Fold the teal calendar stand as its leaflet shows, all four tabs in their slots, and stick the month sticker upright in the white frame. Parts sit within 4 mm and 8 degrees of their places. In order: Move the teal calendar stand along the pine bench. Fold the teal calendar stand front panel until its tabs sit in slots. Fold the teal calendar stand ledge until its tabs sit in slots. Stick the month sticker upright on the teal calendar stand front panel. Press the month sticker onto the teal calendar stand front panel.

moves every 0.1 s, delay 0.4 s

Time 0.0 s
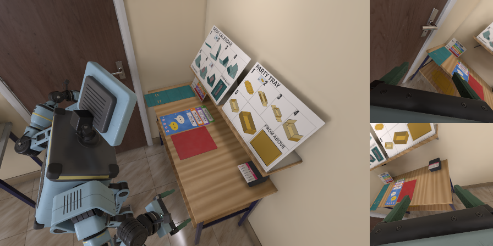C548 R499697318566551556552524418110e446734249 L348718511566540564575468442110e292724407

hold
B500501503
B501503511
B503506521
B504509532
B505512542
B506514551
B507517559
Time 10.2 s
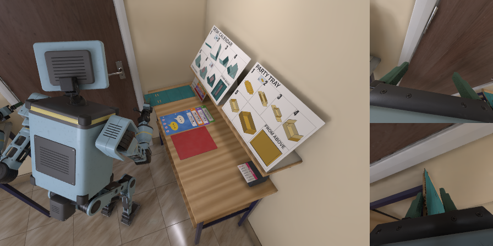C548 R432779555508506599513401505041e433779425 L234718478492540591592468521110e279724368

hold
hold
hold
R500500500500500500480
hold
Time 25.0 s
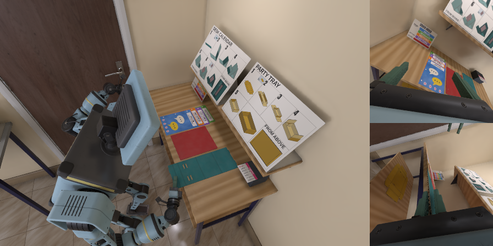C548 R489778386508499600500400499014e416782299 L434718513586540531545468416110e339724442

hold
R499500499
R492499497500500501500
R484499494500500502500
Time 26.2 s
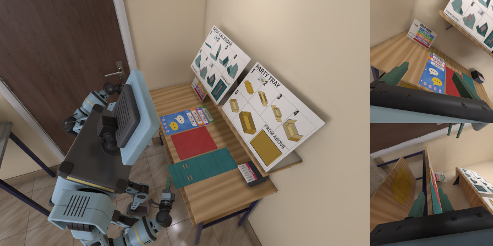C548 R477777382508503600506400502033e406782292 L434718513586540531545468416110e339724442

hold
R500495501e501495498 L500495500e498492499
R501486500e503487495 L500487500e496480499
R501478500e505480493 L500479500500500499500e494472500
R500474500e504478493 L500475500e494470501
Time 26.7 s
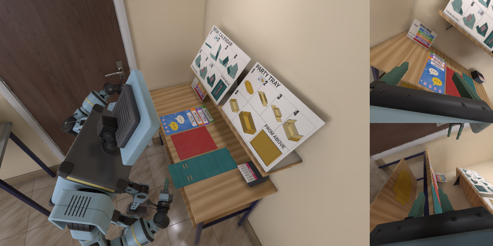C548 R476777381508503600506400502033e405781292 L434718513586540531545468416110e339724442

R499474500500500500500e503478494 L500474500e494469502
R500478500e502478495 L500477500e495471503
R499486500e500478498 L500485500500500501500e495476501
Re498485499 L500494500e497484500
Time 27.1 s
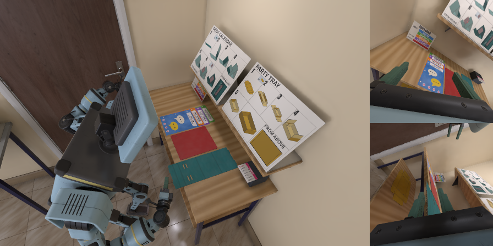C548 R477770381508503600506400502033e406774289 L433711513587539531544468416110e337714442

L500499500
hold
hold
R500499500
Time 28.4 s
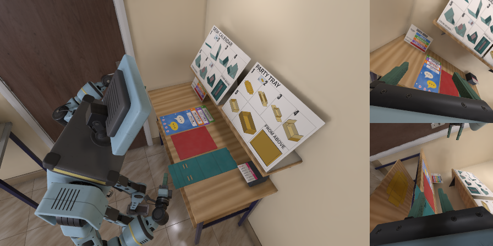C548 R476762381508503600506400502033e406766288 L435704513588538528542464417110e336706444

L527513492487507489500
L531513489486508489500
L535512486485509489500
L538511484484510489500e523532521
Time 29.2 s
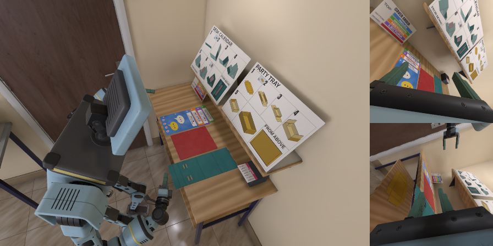C548 R476762381508503600506400502033e407766288 L457714506599516501512429430110e347726459

L547501464487517492500
L546500460490517493500
L545500456495518494500e547522520
L543500451500518494500
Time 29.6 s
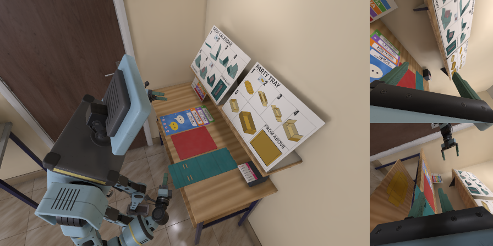C548 R476762381508503600506400502033e407766288 L477717495598497479487414450110e362739469

L541500448504518494500
L537500445507518494500
L532499445509518494500e551507518
R500500500 L528500445511518494500e551503516
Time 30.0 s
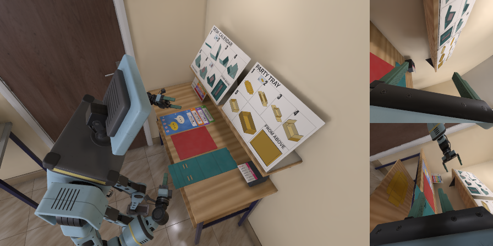C548 R476762381508503600506400502033e407766288 L494717480589484458469411466110e376747476

L524502446514517494500e550498516
L520505448517516493500e547493515
L516508452519515492500
L513511457520514491500
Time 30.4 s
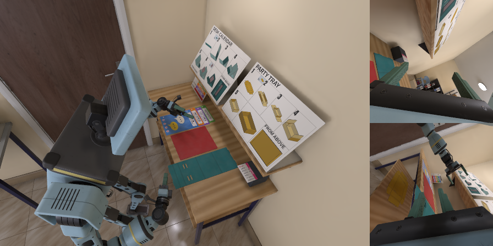C548 R476763381508503600506400502033e406766288 L512717453571482432450419470110e403752485

L511515463521513491500
L509518469522512491500e536482513
L508519476522511491500e532479514
L507520483522510492500e529479512
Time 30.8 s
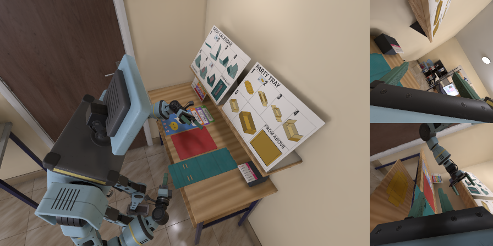C548 R476762381508503600506400502033e407766288 L520718434553492416436431466110e419750490

L507520488521509492500e526479510
L507520493520508492500e522479509
L507519499519507493500e519479508
L506518503518506494500e516480508
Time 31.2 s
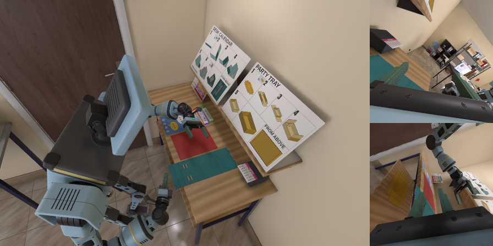C548 R476763381508503600506400502033e407766288 L524725420537514408421452461110e435743494

L506517506516506495500e514481508
L505515508515505496500e512483507
L506512510513504496500e509484506
L505511510512503497500e507486505
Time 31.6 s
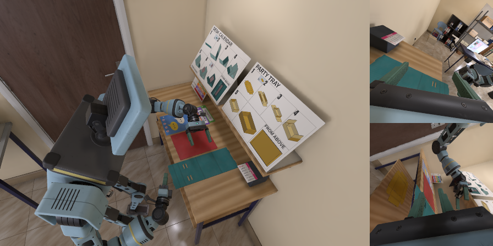C548 R476762381508503600506400502033e406766288 L527735417528540412411475461110e446732499

L504509510510503497500e506489503
L503508509508502498500e504491503
L503505508506501499500e503492503
L502504505504501499500e502495502
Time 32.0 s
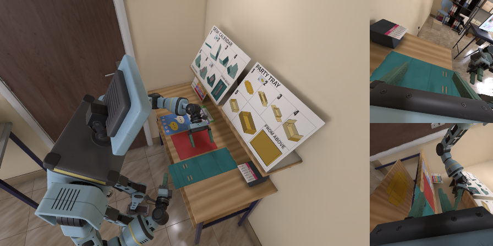C548 R476762381508503600506400502033e407766288 L530741421525556421407489464110e450725501

hold
hold
hold
hold
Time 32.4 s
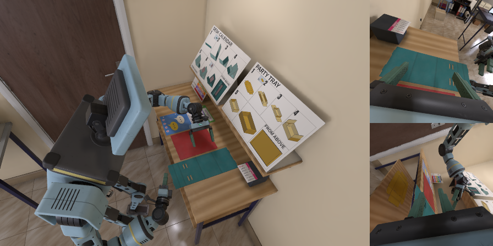C548 R476763381508503600506400502033e407766288 L531744425524563427406496465110e452722502

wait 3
R507499504496502507506 L516515504501500500500
R514498507492503513510 L532529508
R518498509491503515500 L541534509
R517498509491503515505 L542531510
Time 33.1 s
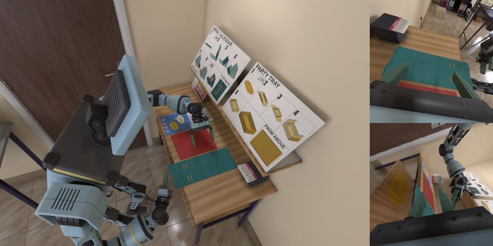C548 R476762381508503600506400502033e407766288 L531744425524564427406496466110e452722502

R516498509490504515500 L541525509500500501500
R515498508490504515505 L540521508500499502500
R516498508490504515500 L535522508500499502500
R516499508490504515505 L528522507
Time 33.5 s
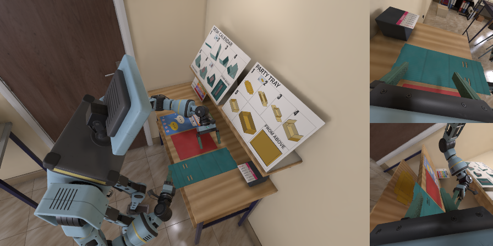C548 R483762385510516598527405513048e416765288 L546757428523564427406496466110e461728493

R516498509491504515500 L516514505
R515498508491503515505
R515498508490503515500
R515498508490504515505 L500500500
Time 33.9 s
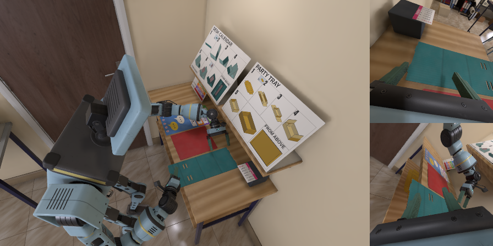C548 R490761388510533594548416524058e427764292 L561766432522564427406493466110e472728481

R515498508490504515500
R515497508490503515505
R515497508490503514500
R515497508490504514505
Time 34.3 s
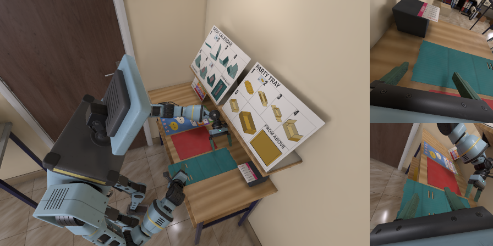C548 R496760392505547588567433532068e439761298 L562767432522565427406494466110e473728480

R514498507491504515500
R514498507491504515505
R513501506491504514500e524482514
R511504506491503513500
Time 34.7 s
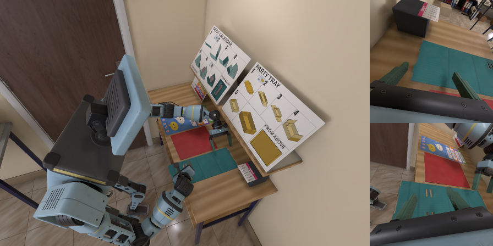C548 R503759396497559581581454536078e451755305 L562767432522565427406494466110e473728480

R509510504491503513500
R506514503492503512496
R504521501493503511500
R502523500494503510500
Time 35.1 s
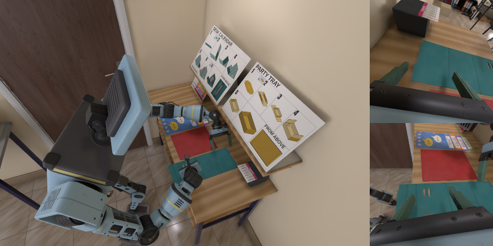C548 R508759398487567573591478536083e461748312 L562767432522565427406494466110e473728480

R501515500496502506500
R500505500
hold
hold
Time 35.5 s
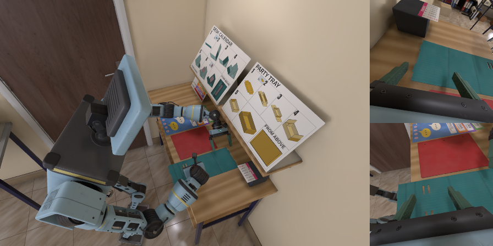C548 R510767399477571566594498534079e464745317 L562767432522565427406494466110e473728480

hold
hold
R499508499 L499507501
R499516498501500501500 L497513502
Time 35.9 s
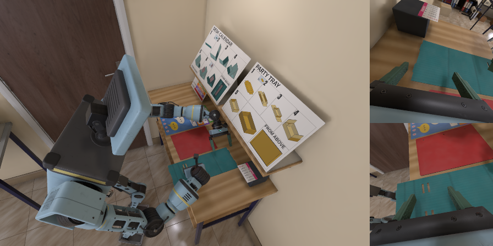C548 R510769399477572566594500533079e464745317 L562767432522565427406494466110e473728480

R499518498 L497515501
R499515499501500501500 L498513501
R499513500 L498511500
R500510500 L498509500
R500512500
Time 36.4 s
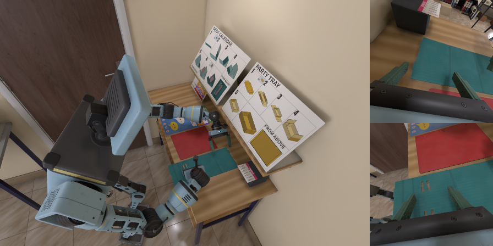C548 R509774399476571566594501533079e462746317 L561771433522565427406494466110e472730479

R500516500
hold
hold
hold
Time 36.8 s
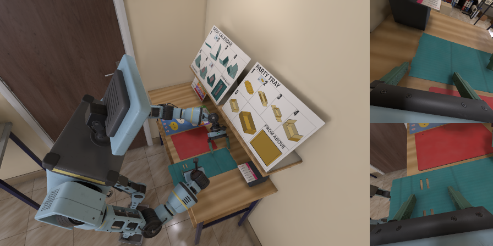C548 R509776398475570567594501533079e461747317 L560775432522565427406494466110e472731479

L502501500
hold
L500501500
L497500499
L496500499
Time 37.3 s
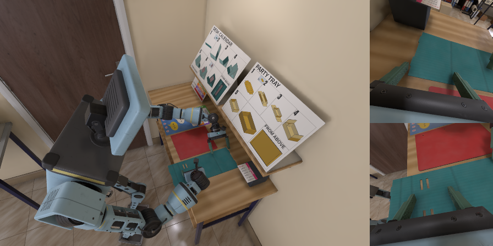C548 R509776398475569568594501533079e461747317 L560775432522565427406494466110e472731479

L497500499
L496495499501500497500
L495487498503500493500
L493484498504501491500
R500517500497501499500 L491485497503501491500
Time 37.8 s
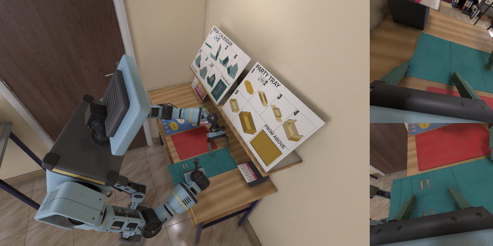C548 R509776398475569568594501534079e461747317 L559774432523565427406494466110e471732480

L489487496503501491500
L487488494503501491500
L485489494503502492500
L484491493503502492500
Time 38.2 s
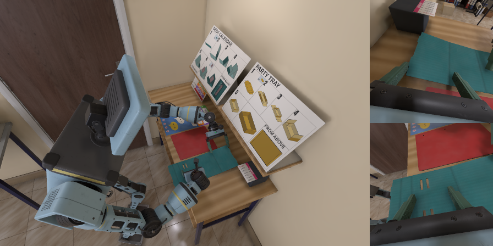C548 R509776398475569568594501534079e461747317 L558768432531565431407508465110e465731487

L484491493503501492500
L486493494503501494500
L499499499500501502500
L512505504495501512500
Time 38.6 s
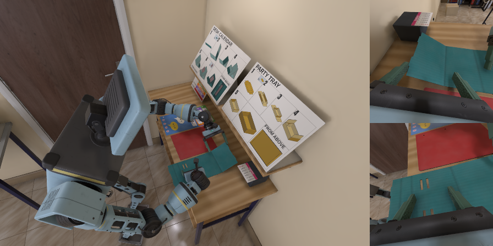C548 R509776399474569568594501534079e462747317 L554762430541563434409524466110e458730493

L519509507492501516500
L519511508490501515500
L520512510489501514500
L518513510489501512500
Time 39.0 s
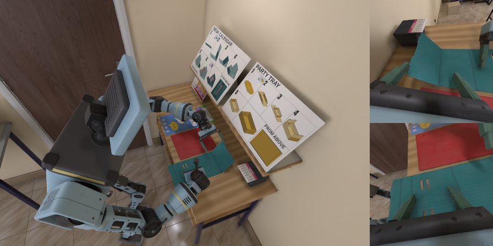C548 R509776399474569568594501534079e462747317 L550759429545562436411530467110e455730495

L512509506493500507500
L505504502498500503500
hold
hold
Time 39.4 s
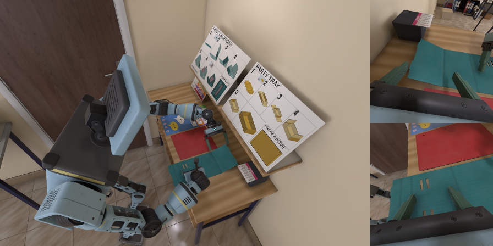C548 R509776399474569568594501534079e462747317 L559764433529559425406502466110e468730484

hold
hold
L502503501
L503504502
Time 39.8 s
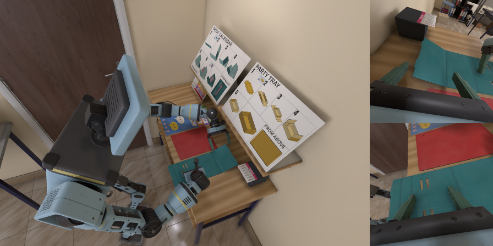C548 R509776399474569568594501534079e462747317 L560765433526557422406497466110e470730483

hold
hold
hold
L499511503497499504500
L497520505493499508500
